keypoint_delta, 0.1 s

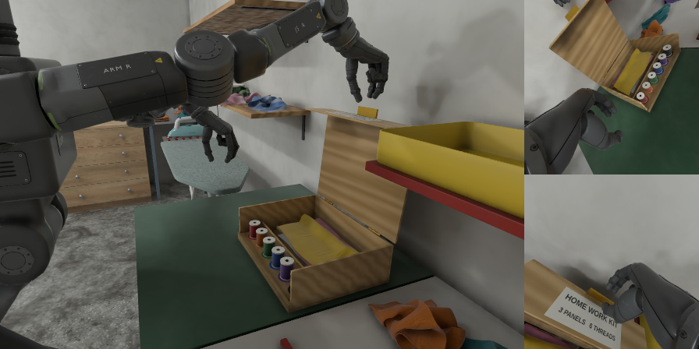R 251 70 810, 16 99 7, 91 -17 39, 25, tips 15 27 124, 23 67 125, 6 67 125, -10 40 66, -21 39 60. L -127 259 927, 0 100 0, -99 0 14, 34, tips 15 -22 125, 24 -71 126, 6 -72 126, -10 -41 66, -21 -39 60. Base. Camera 492, 0 32 95, 100 1 0

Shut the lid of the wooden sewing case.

R505501503498501499507498502t500500500i500500500m500499500r500500500l500500500 L500500500503500500494500501t500501500i499500500m500500500r500500500l500500500 B500500500
